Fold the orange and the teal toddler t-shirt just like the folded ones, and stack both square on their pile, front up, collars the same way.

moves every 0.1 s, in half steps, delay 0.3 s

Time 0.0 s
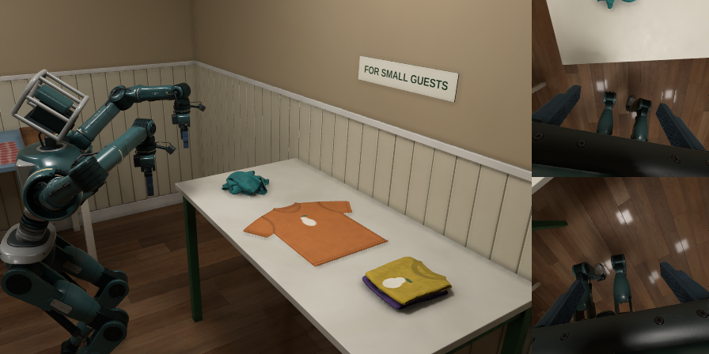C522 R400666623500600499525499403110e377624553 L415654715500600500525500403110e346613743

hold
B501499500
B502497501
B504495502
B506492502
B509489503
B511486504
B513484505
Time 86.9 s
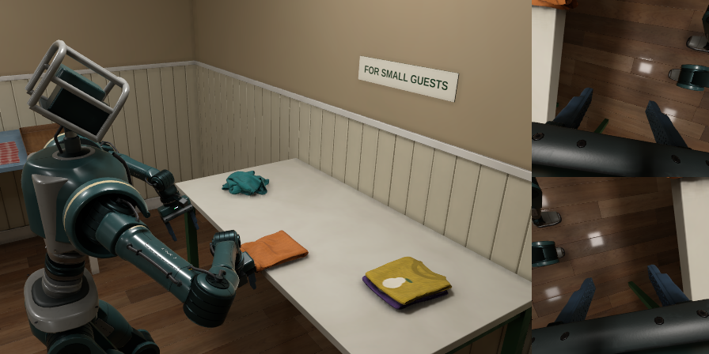C522 R482708527513595528583474549077e473643437 L429708617531595498417526451077e347646655

L515508442478526486500
L520506431474530481500
L522502425473532476500
L526494423472532467500
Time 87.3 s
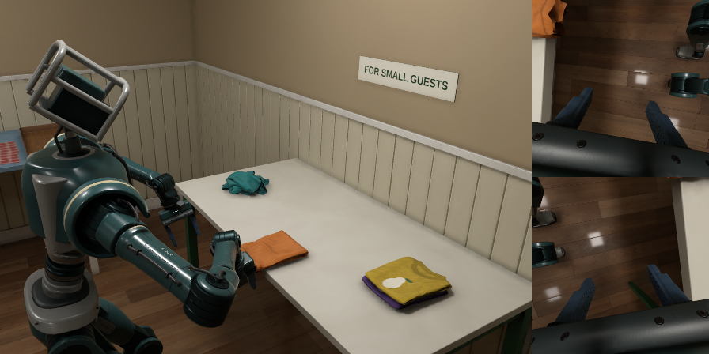C522 R482708527513595528583474549077e473643437 L431710608535592483412526461077e347647654

L531486426471528462500
L535480431472522457500e503518492
L538474444475514452500e503518492
L543470457479506448500
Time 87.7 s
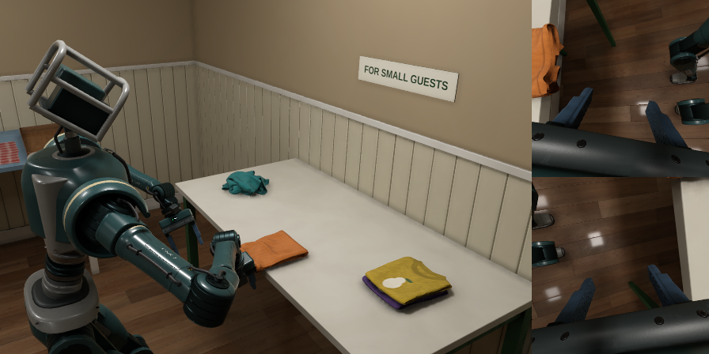C522 R482708527513595528583474549077e473643437 L437709592545577455411538476077e348652653

L545470476484496447500
L545474496491486447500
L544480514499476450500e498526486
L541488532506468455500e498524486
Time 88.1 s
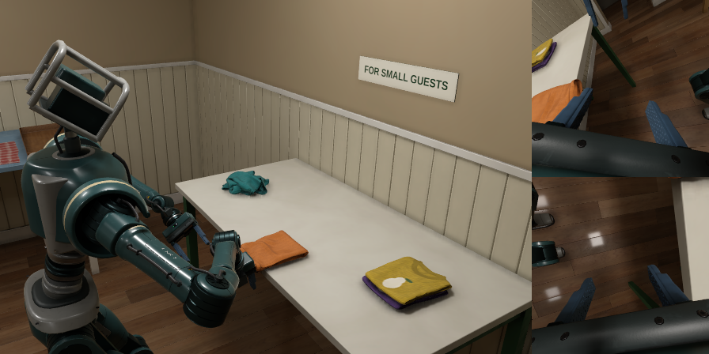C522 R482708527513595528583474549077e473643437 L446704581564547439428564474077e348657651

L533498546512462462500e498524486
L525508558518458468500
L514520567522456479500
L504528570525456486500
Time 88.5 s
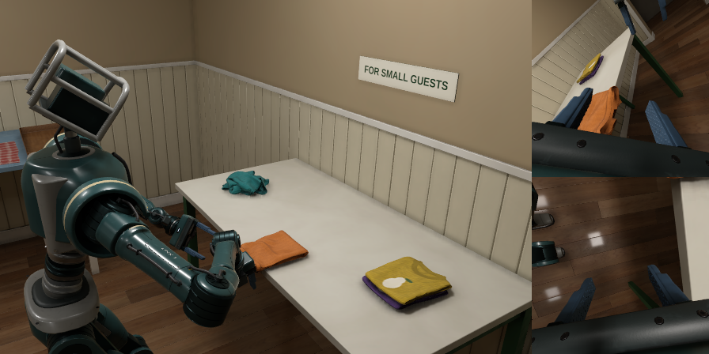C522 R482708527513595528583474549077e473643437 L455700585587520455461585464077e348662648

L495534568527456493500
L487536562527460500500e497516488
L483534554526466504500e499512492
L480534548524470508500e499512492
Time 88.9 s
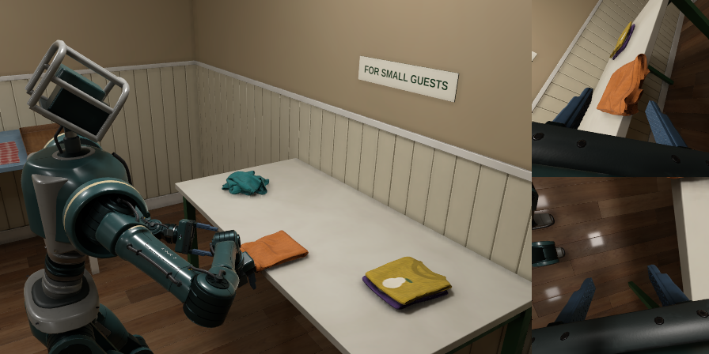C522 R482708527513595528583474549077e473643437 L458704598598512484484594469077e346668644

L479528539519474508500
L483522530515480506500
L489516519509488504500
L494506508505494504500
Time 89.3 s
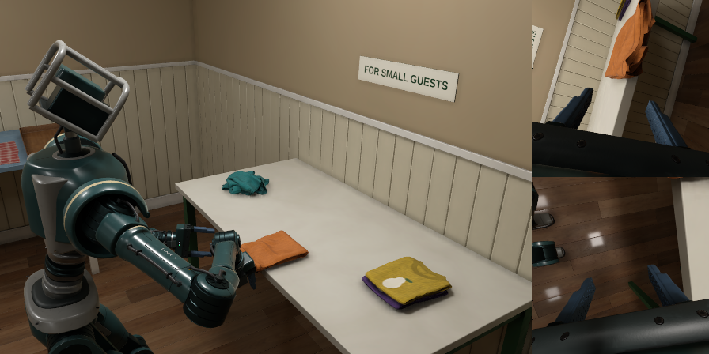C522 R482708527513595528583474549077e473643437 L454713611598515516487598486077e345671642

L498502503502498501500
hold
hold
hold
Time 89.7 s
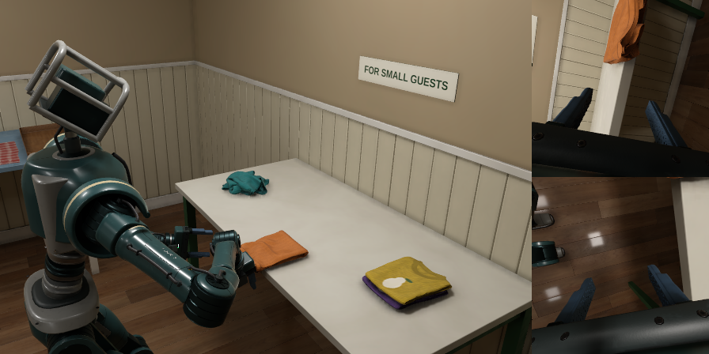C522 R482708527513595528583474549077e473643437 L451715615595517525485598491077e345672641

hold
hold
L500500497
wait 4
R496502505502498501500
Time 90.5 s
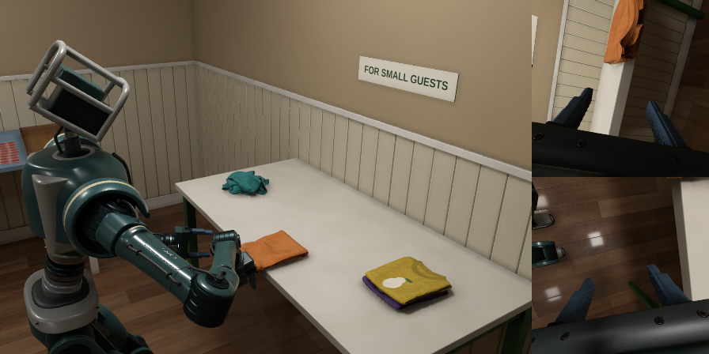C522 R482708527513595528583474549077e473643437 L451715614596517524485598491077e345673640

R488504513505492504500
R476508522510484507500
R468510534516478509500
R460508542522474511500
R455506549529472511500
R449502557535470510500
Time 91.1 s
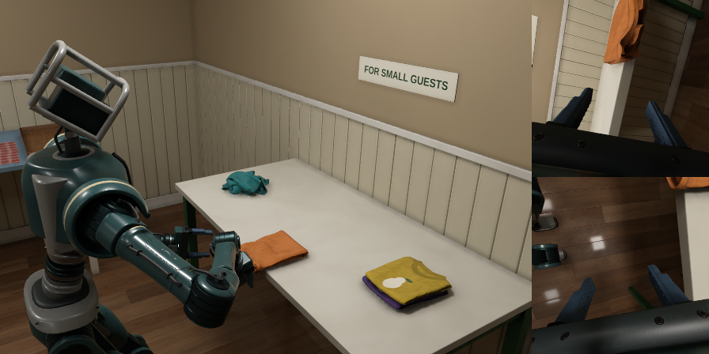C522 R480709530508594532581474553077e473644438 L451715614596517524485598491077e345673640

R448496561540470509500
R452488567545472506500
R459482567550478502500
R469476564554484497500
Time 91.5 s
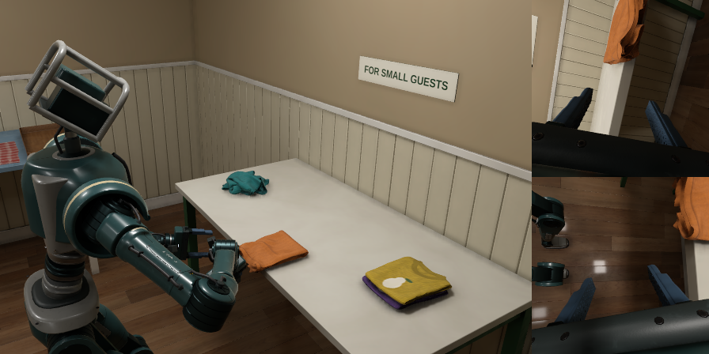C522 R470710541492585551570468564077e473648439 L451715614596517524485598491077e345673640

R482472559555494493500e494522508
R499470553554502487500
R516472546551512480500
R533478533545522476500e485530507
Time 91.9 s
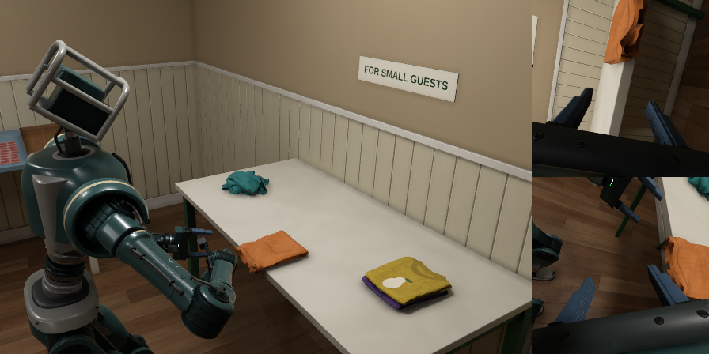C522 R461708554480565573561450561077e471653441 L451715614596517524485598491077e345673640

R544486522539530474500e485528507
R556498508528538471500e485528507 L500500500
R561510494518542468500e485528504
R563520481508544469500e485526504
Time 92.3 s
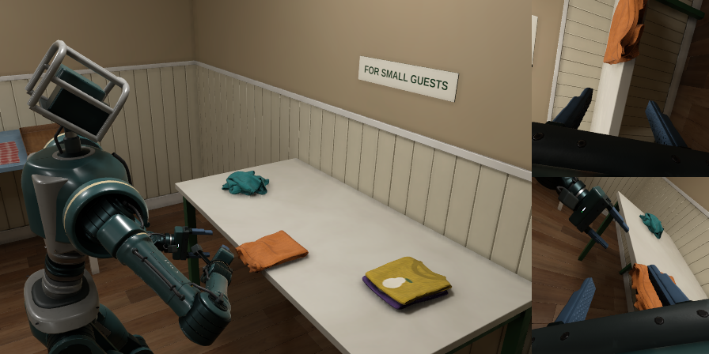C522 R463701565492530595554421530077e469659442 L451715615596517524485598491077e345672640

R560528472499546470500
R554534463492544474500
R546536460486538478500
R539536456484534481500
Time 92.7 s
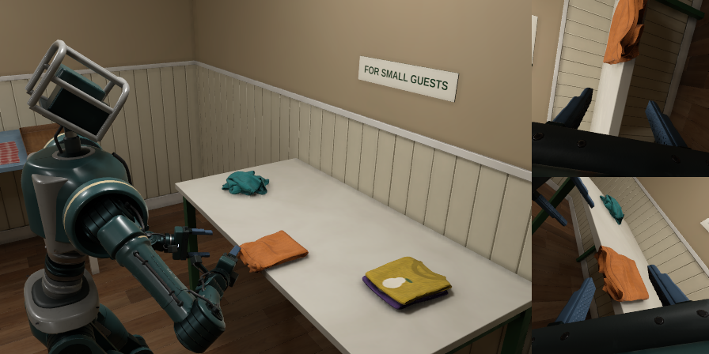C522 R475703565526513596538408503077e466665444 L451715614596517524485598491077e345672640

R529532459484530484500
R522526466485524487500
R516520474487518491500e498506506
R510514483492512494500
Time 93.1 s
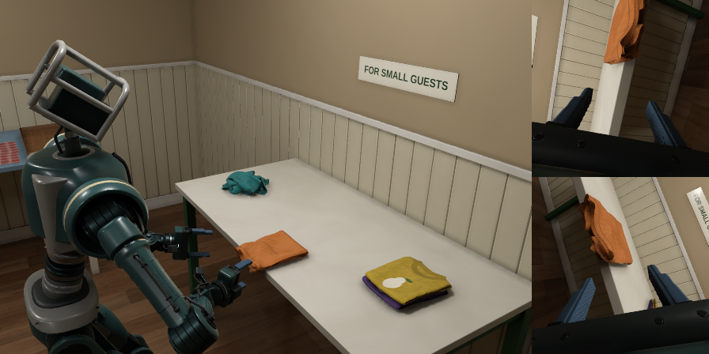C522 R485710558552514584523403501077e462670444 L451715614596517524485598491077e345672640

hold
R501502498
R500500500
hold
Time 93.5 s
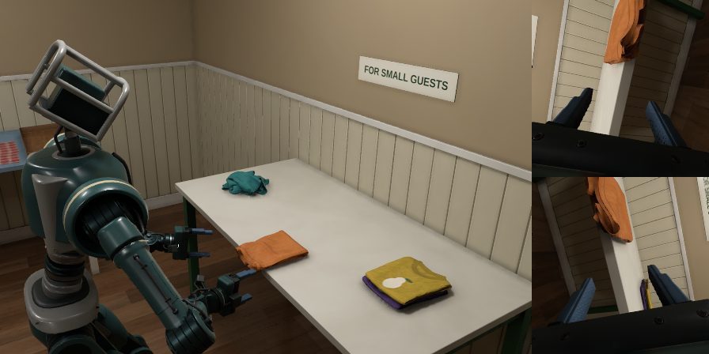C522 R489715550567516572515401508077e461671444 L451715615596517524485598491077e345672640

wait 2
R491500516500502500500 L510500483
R481502536500502497503 L523502465501500498500
R477506552 L534504453502498497500
R477506560501502498500 L542504449502498497503
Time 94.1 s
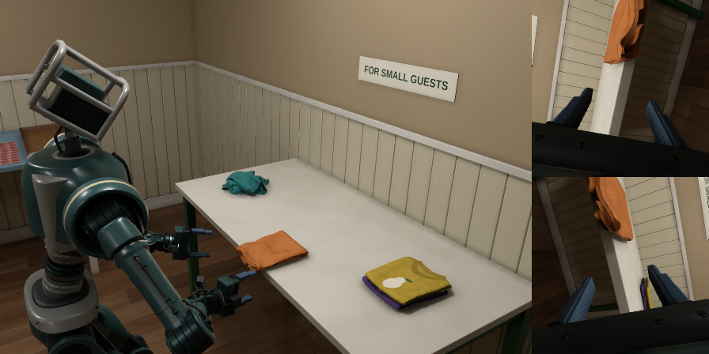C522 R490715550567516572515401508077e461671444 L451715614596517524485598491077e345672640

R480506562502502497500 L545504451502498497500e551534467
R488506558502502497500 L546504460502498497500
R497504549501502496500 L542504469502498497500
R504504542501504496500 L538502481502498497500
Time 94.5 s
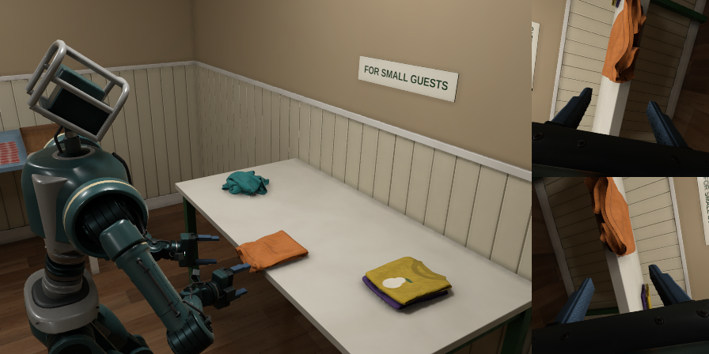C522 R484716562569514571513401508080e459679453 L460716604596514526487599492080e351680634

R511504533502502497500e503508537 L534502495502498497500
R520504524502502497500 L533504506502498497500
R532504523502500497500 L537504517502500497500
R540502524502500497500 L541502522502500497500
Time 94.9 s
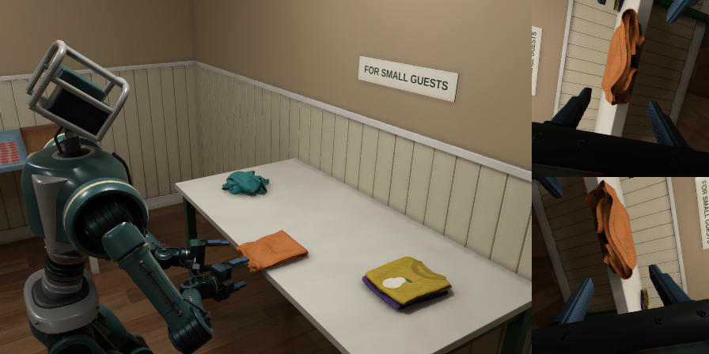C522 R484717572571512570510401506080e457685464 L468717598595511527490599494080e361685628

R538502522 L538502522502500497500
R532502518501500498500 L530502517
R517500510 L517500510
R505500504 L505500504
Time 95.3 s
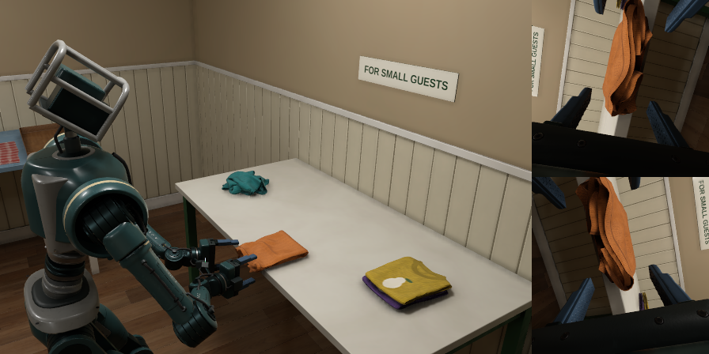C522 R490718577571508570507400504080e459685470 L476717601596508528493600496080e367686626

hold
hold
R504500501500500500497 L505500504501500498497
R509500504500500500489 L508498506
R508500506 L509498504500500500489
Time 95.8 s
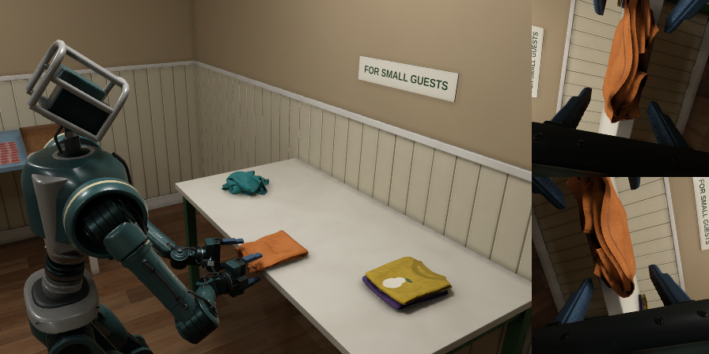C522 R495718580571507570507400504080e460685473 L480718604596507528493600496080e369685626

R506500505 L508500503
hold
hold
R498500499500500500486 L500500500500500500487
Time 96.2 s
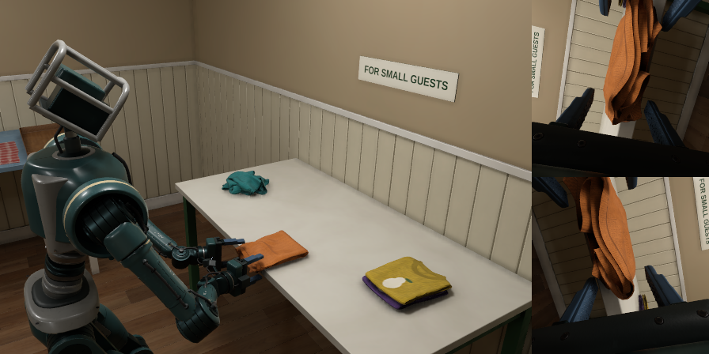C522 R496718581571507570507400504069e460685473 L482717605596507528494600497068e370685626

hold
R500502500
hold
R500500500
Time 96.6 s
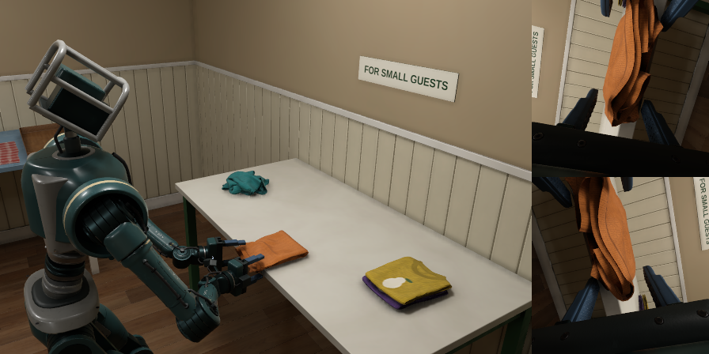C522 R496718581571507570507400504064e460685474 L482717605596507528494600497063e370685625

R500500500500500500487 L500500500500500500487
hold
R500500500
hold
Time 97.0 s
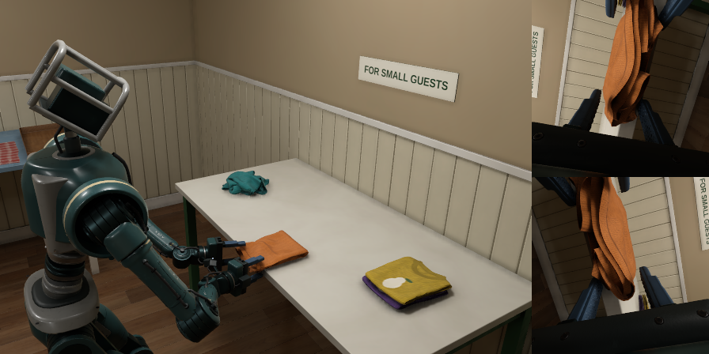C522 R496718581571507570507400504055e460685474 L482717605596507528494600497055e370685625

R500500500500500500488 L500498500500500500488
hold
hold
hold
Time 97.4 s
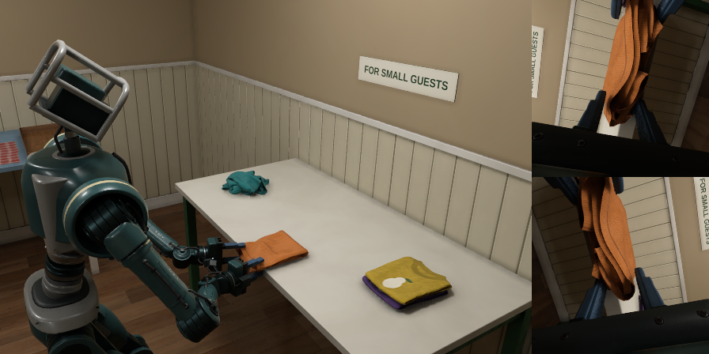C522 R496718581571507570507400504042e460685474 L482717605596507528494600496042e370685625

R500500500500500500490 L500500500500500500490
hold
R500500500500500500497 L500500500500500500497
hold
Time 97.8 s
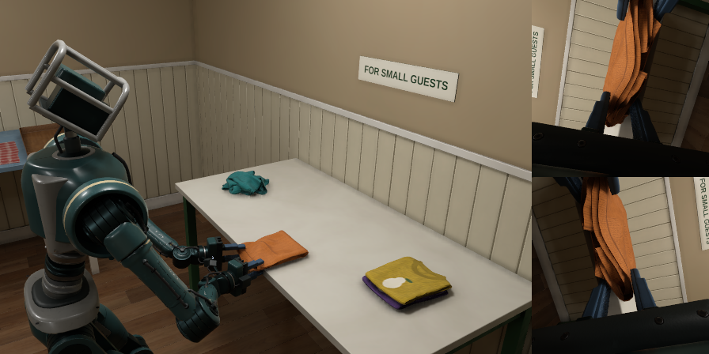C522 R496718581571507570507400504030e460685474 L482717605596507528494600496030e370685626

R500500500500500500491 L500500500500500500491
hold
hold
hold
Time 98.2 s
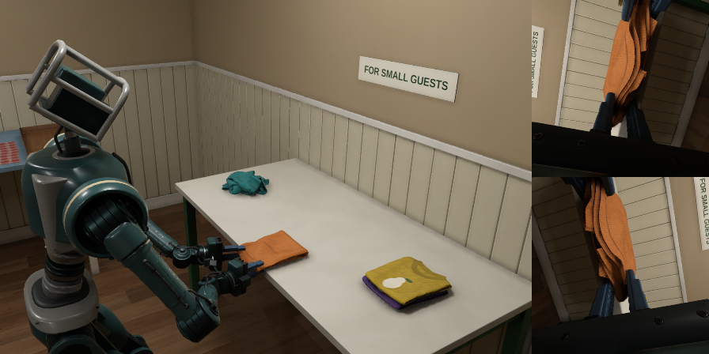C522 R496718581571507570507400504018e460685474 L482717605596507528494600496018e370685626

L500502500500500500495
hold
L498500499
hold
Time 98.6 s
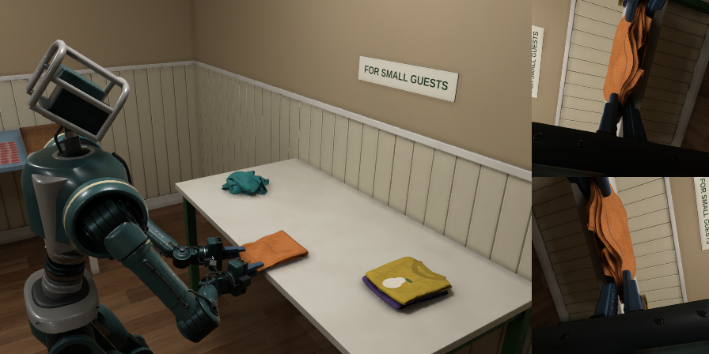C522 R496718581571507570507400504009e460685474 L482717605596507528494600496007e370685626

hold
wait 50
R502488501496500505500 L502488501496500505500
R503474502493500510500 L505476504493500513500e502484521
R506460502490500517500e528476488 L506462505490500517500e505474531
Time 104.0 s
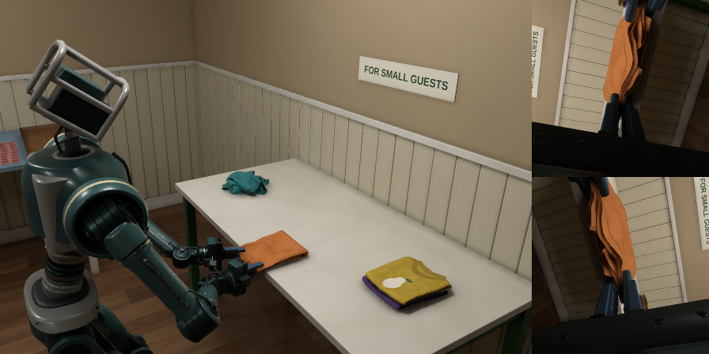C522 R496718581571507570507400504009e460685474 L482717605596507528494600496006e370685625

R505454504488500523500e534468490 L505456504488500521500e508470533
R505450504486500522500e536464494 L505452504488500523500
R505452504486500522495 L506452505487500525500
R503454502487500525500 L506452505485500524500
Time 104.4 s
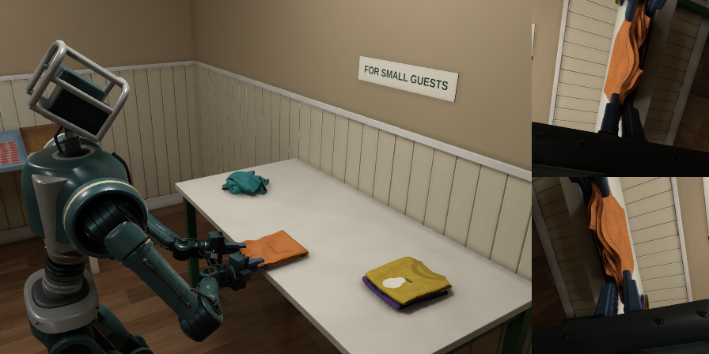C522 R497715581571514569512401507009e463682472 L483714605595514528488599493006e371682629

R502454504487498525500 L505454504485500524500
R503456502485498524500 L503456502487500525500
R503454502485500524500 L505454504487498525500
R503458502485500524500 L505458504485498524500
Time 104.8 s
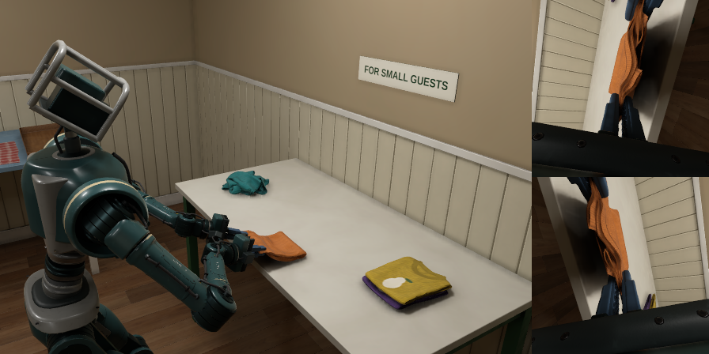C522 R498703582566535566531407518006e471674471 L484701606590535525469593482006e374674636

R503456502487500525500 L504458501485500524500
R503458502487500525500 L503458502485500524500
R500456503485500524500 L503456502484500526500
R500456503485500524500 L502456501485500524500
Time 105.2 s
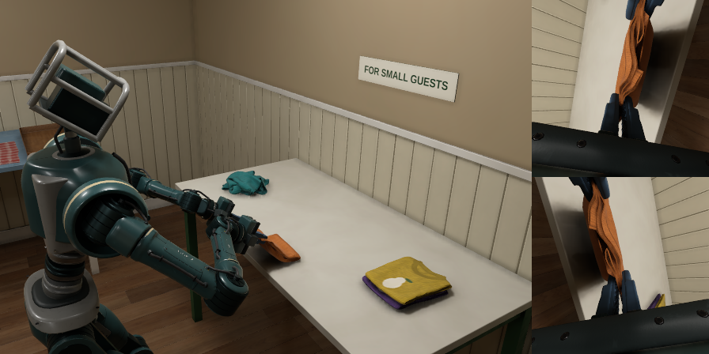C522 R499692583558553562547416528006e478665474 L485691607582553521453584472006e380666641

R499456502486500527500 L501456498485500524500
R497456498487500525500 L500456497487500525500
R495454496485500524500 L497452498487500525500e530456502
R489448495485500524500 L490448493485500524500e529454501
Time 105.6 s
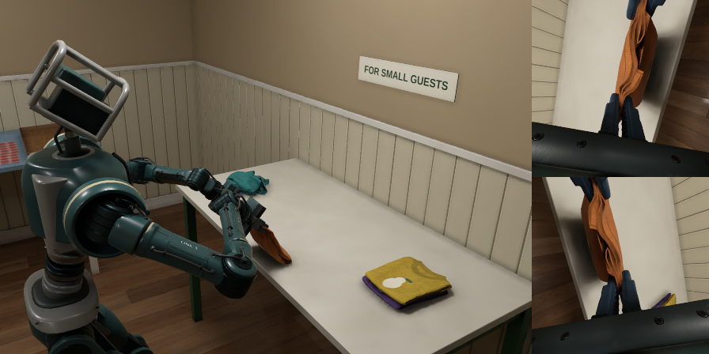C522 R500683583547569555561429536006e483656479 L485682607572568514439571464006e386657643

R483446493487500525500 L483446490485500524500
R477444488487500525500 L477444488485500524500
R470448483485500524500 L473448483487500525500
R467458481486500522500 L470458481487500525500
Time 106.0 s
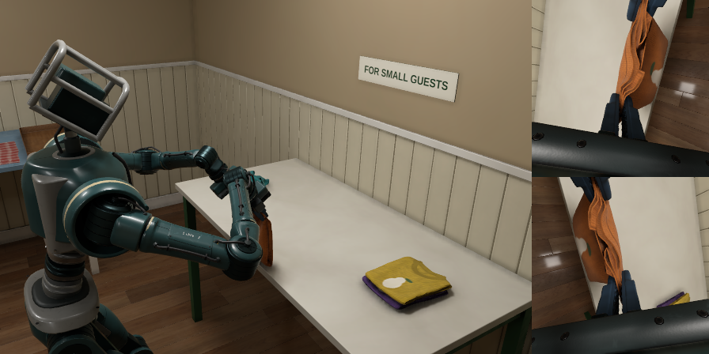C522 R499672582534582547572446543006e486647484 L484671606558581506428555458006e393648644

R465468480488498521500 L465468480486500522500
R462478478490500517500 L462478478490500517500
R459484475492500514500 L458484477493500513500
R452486470493500513500e503490492 L451486472495500511500
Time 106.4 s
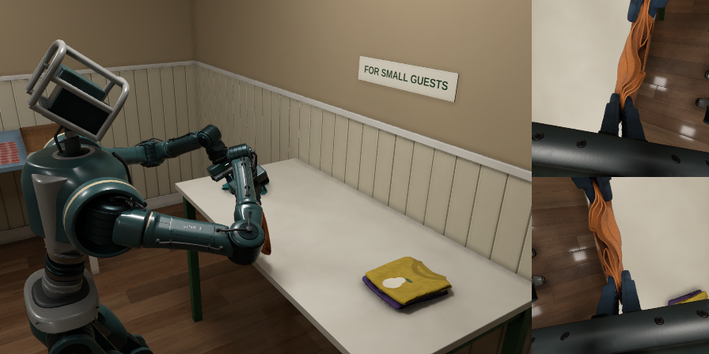C522 R492661579518591538580464547006e488640489 L478660603542591497419536453006e398640643

R445488467493500510500e504488488 L445488467492500511500e490486510
R440492464493500510500e504480484 L440492464492500511500e484476516
R435494463493500513500e504480481 L437494464495500511500e484472516
R445498467495500511500e502488487 L445496467495500511500e489474512
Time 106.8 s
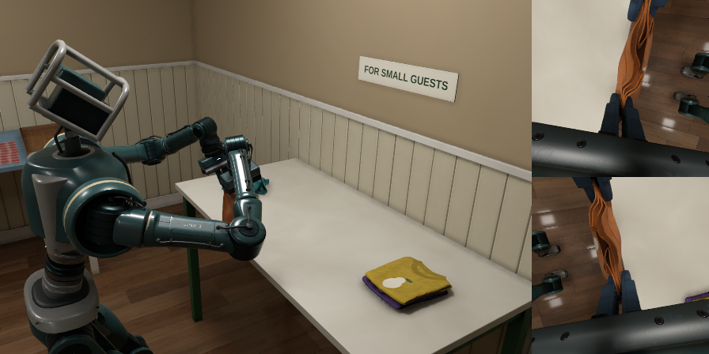C522 R483657573508594533584476549006e489638489 L469656597533594491416525451006e398639643

R457500474495500506500e503488490 L457498474e489484509
R478500486496500505500e501490496 L476500485496500505500
R492500497
hold
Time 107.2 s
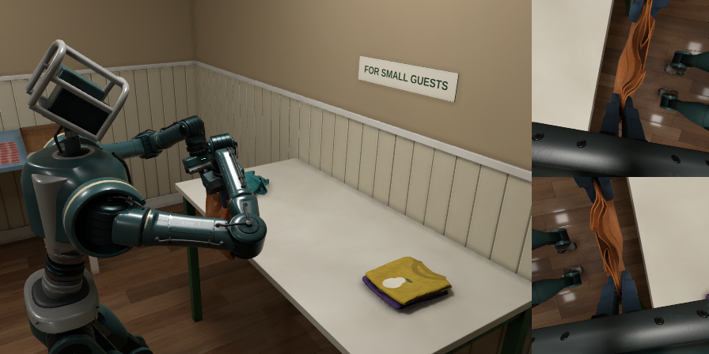C522 R470655566501596529585484550006e489635485 L456654589526596487415516450006e395633646

hold
hold
hold
hold
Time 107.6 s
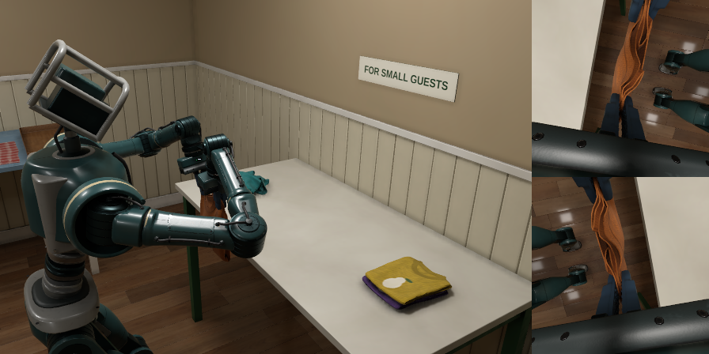C522 R467655564499596527586486550006e490634484 L453654588524596486415514450006e394633647

hold
hold
hold
B501499500
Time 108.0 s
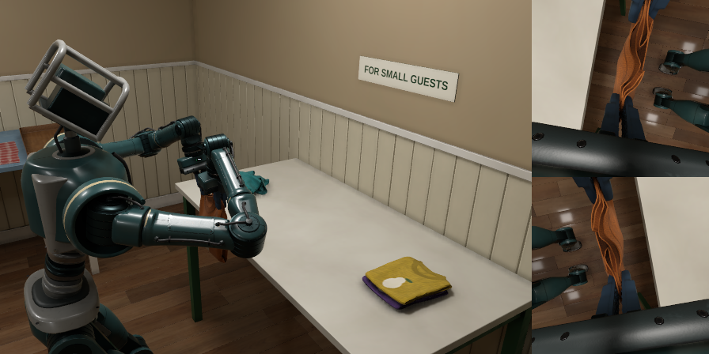C522 R467655564499596527586486550006e490634484 L453654588524596486415514450006e394633647

B504497500
L500500500 B508493500
B513489500
B518485500
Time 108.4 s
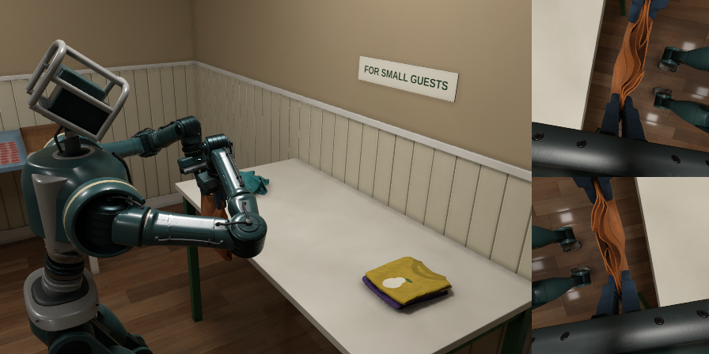C522 R467655564499596527585486550006e490634484 L453654587524596486415514450006e395633646

B522481500
B525478500
B529475500
B532473500
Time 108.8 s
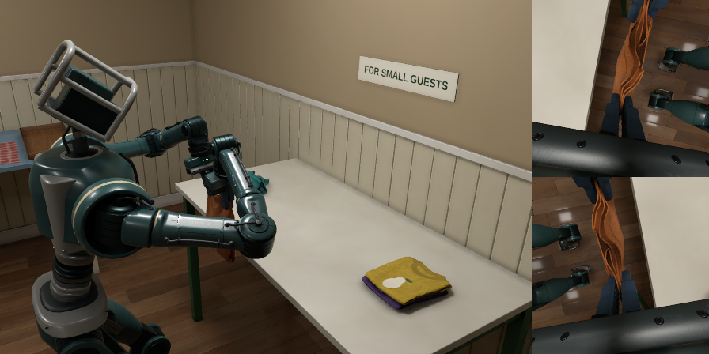C522 R472655563499596527585486550006e497634483 L458654587524596486415514450006e401633645

B535470500
B538467500
B540465500
B542464500
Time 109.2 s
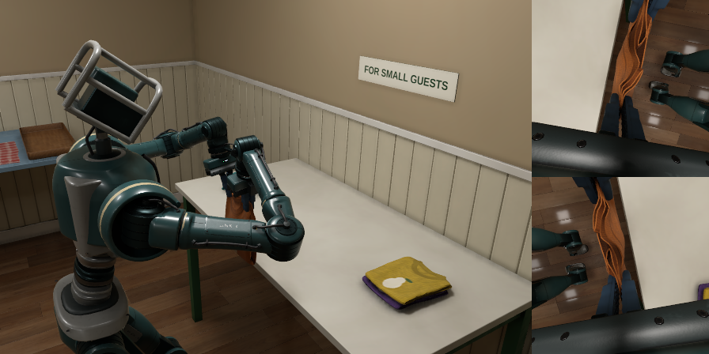C522 R490655560499596527585486550006e513634480 L476654583524596486415514450006e418633642

B543464501
B544463501
B544462500
B544462500
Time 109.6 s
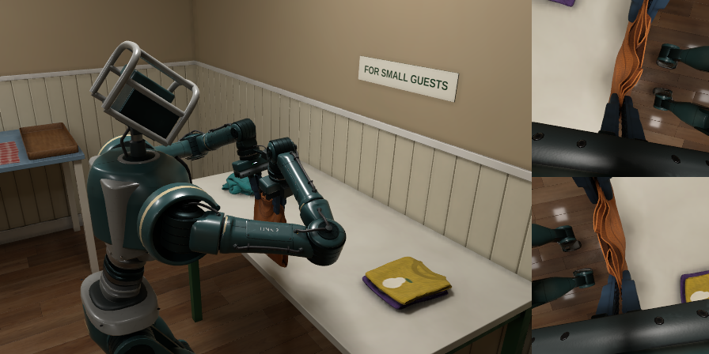C522 R513655556499596527586486550006e536634476 L499654579524596486415514450006e441633638

B543463500
B541464500
B540466500
B538467500
